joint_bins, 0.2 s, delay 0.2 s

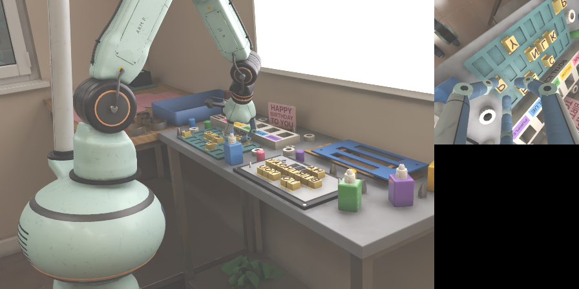R joints -1 19 126 53 34 -69, 380 117 49, 6 45 -89, 91 34 23, 33, tips 0 -25 147, 21 12 146, -21 12 147. Torso joints 259. Base. Camera -303 -1029 471, 45 84 -31, 86 -50 -9

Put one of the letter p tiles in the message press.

127 131 129 129 125 127 59 128 128 128 128 128 128 128 128 128 128 128 128 128
